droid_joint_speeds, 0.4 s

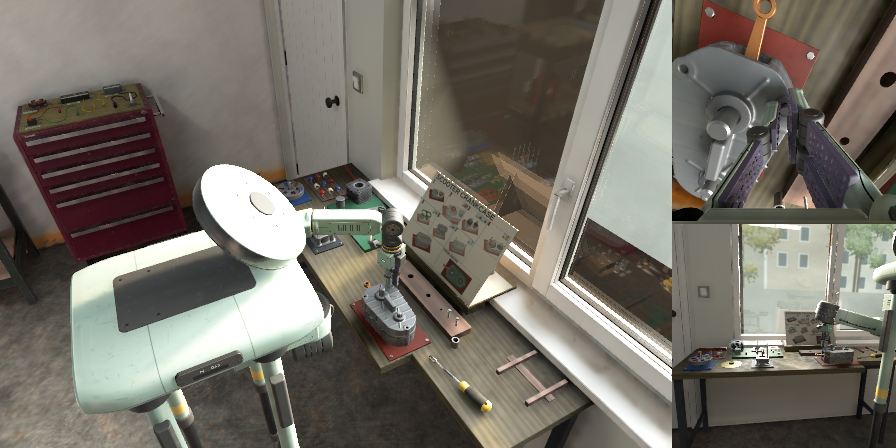R joints -89 103 84 116 76 89 -140, 604 209 104, 0 0 -100, 93 37 0, 6. Torso joints 591. Base. Camera -6 -764 1209, 32 73 -60, 90 -43 -4

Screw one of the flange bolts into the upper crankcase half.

[0.02, -0.14, -0.07, -0.01, 0.09, 0.13, 1.52, 1.00, -0.004, 0.000, 0.000, 0.000]
